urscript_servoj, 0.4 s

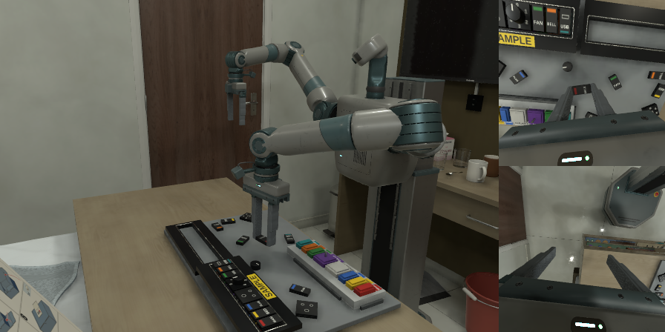R joints 11 124 -4 117 124 -83 20, 383 -502 255, 0 0 -100, 0 100 0, 128. L joints 111 42 -115 104 -78 76 74, 603 246 72, 1 -1 -100, 29 -96 1, 44. Torso joints 581. Base. Camera 1018 1086 545, -39 -88 -28, -92 40 1
servoj([0.1965, 2.1726, -0.0615, 2.0465, 2.1724, -1.4436, 0.3567]) # right
rq_move(0) # right
servoj([1.9341, 0.7405, -2.0043, 1.8113, -1.3536, 1.3202, 1.2843]) # left
rq_move(167) # left
set_torso([0.581])
set_base([0.000, 0.000, 0.0000])

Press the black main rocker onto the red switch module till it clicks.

servoj([0.1948, 2.1731, -0.0602, 2.0449, 2.1727, -1.4439, 0.3559]) # right
servoj([1.9783, 1.0272, -1.9891, 1.9292, -1.3947, 1.4286, 0.3772]) # left
rq_move(194) # left
set_base([0.000, 0.000, -0.0002])
